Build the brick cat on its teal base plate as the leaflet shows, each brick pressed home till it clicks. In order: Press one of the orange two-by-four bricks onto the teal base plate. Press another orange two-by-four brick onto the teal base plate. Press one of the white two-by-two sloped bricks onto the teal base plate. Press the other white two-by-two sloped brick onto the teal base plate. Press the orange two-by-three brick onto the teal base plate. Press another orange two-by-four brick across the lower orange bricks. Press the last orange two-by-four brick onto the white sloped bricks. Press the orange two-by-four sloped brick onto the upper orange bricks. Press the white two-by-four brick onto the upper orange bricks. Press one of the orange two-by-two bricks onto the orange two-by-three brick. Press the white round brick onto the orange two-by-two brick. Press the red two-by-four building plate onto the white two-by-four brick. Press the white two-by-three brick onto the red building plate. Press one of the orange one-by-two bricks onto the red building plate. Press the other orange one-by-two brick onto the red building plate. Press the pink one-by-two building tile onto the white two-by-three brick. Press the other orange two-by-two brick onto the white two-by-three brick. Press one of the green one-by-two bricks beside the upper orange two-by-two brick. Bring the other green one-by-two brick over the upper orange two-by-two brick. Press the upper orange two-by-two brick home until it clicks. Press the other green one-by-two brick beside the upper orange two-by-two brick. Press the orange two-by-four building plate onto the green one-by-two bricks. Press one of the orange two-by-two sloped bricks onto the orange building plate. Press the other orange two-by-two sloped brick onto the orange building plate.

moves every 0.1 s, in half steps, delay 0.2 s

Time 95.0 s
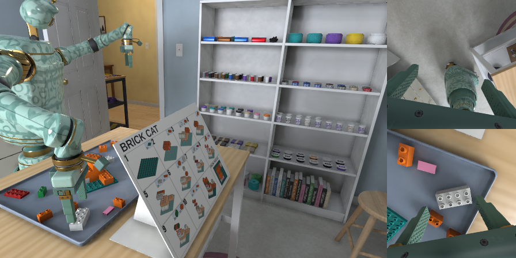C520 R421610378500600501510501401079e358538411 L393541645500600500541500409110e329511670

hold
hold
hold
hold
R502514501
R504528500
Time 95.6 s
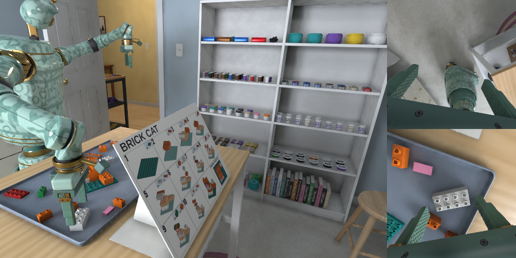C520 R421610377500600500510500401079e359539411 L393541645500600500541500409110e329511670

R504530500
R502520501
R499510502
hold
hold
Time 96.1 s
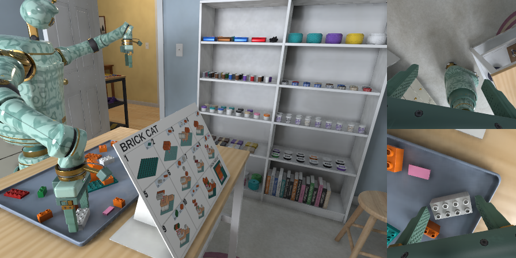C520 R422615377500600500510500401079e362542413 L393542645499600500541500409110e330511670

R500498500500500500460
R498498499500500500460
R498500499501500498460
R500500500501500498490
R500500500500500500490
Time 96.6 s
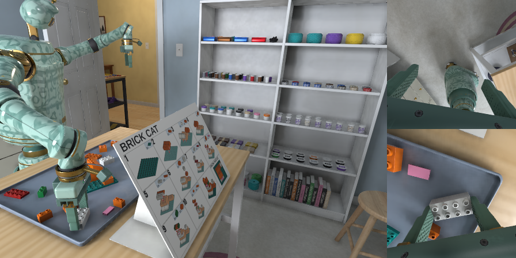C520 R422616377500600500510500401063e362542413 L393541645500600500541500409110e329511670

R500500500500500500490
hold
hold
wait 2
R498476506500498500500
R493454517500494500500
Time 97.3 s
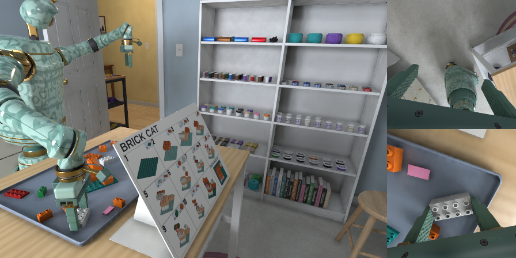C520 R422616377500600500510500401062e362542413 L393542645500600500541500409110e329511670

R483442543500484500500
R475446570500476500500
R468456586500472500500
R466468594502470501500
R465472596504470501500
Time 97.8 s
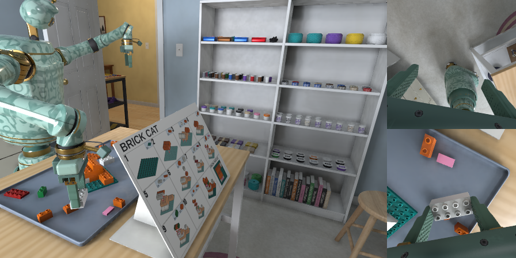C520 R418605388501600498523498403062e352535407 L393541645499600500541500409110e329511670

R465474596504470501500
R465474596502470501500
R465476596502470501500
R467490590502470501500
R469506578502472501500
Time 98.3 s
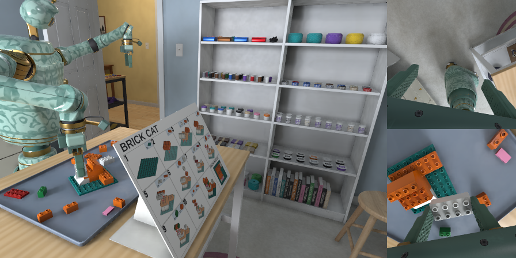C520 R409598413501600499548499412062e340527404 L393542645499600500541500409110e330511670

R479524554502480501500
R489534528502488501500
R498524512
R499508504500498500500
hold
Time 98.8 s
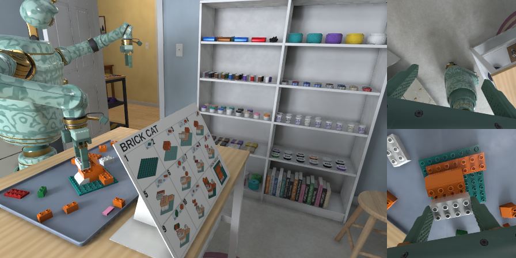C520 R404602428500600500563500423062e339526404 L393542645499600500541500409110e330511670

hold
R503504503499500502500
R507508505
R507508505
R501506503
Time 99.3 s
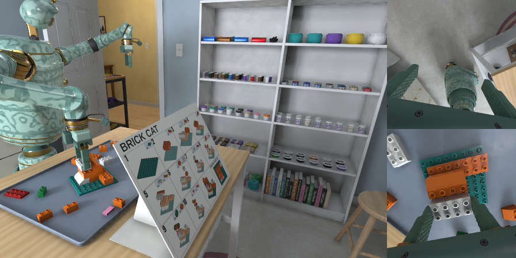C520 R404603428500600500564500423062e340527404 L393541645500600500541500409110e329511670

R497506501
R497506501
R500512500
R500522500
R500528500
